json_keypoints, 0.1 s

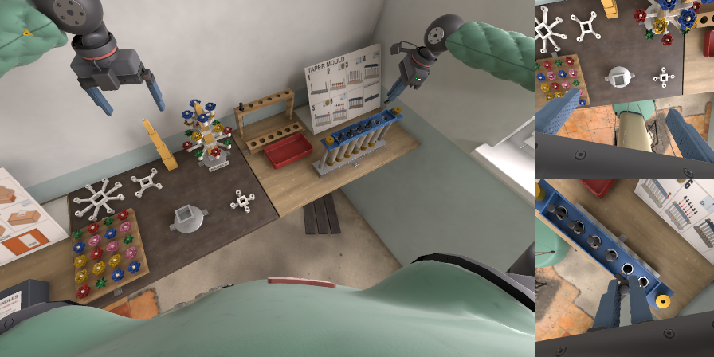R 738 -515 313, 6 20 -98, 97 -26 0, 12. L 588 250 471, 0 0 -100, 0 -100 0, 110. Base. Camera 132 -10 841, 52 -6 -85, -12 -99 0
{"right": {"points": [731.4, -539.1, 430.5, 722.4, -510.8, 313.1, 753.7, -519.2, 313.2]}, "left": {"points": [588.3, 250.4, 591.2, 588.0, 185.3, 471.2, 588.0, 315.3, 471.1]}, "base": [0.0, 0.0, 0.000]}

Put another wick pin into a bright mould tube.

{"right": {"points": [730.9, -538.9, 383.3, 727.8, -512.3, 265.9, 747.6, -517.6, 266.0]}, "left": {"points": [588.2, 250.5, 591.3, 588.0, 185.4, 471.3, 587.9, 315.4, 471.2]}}
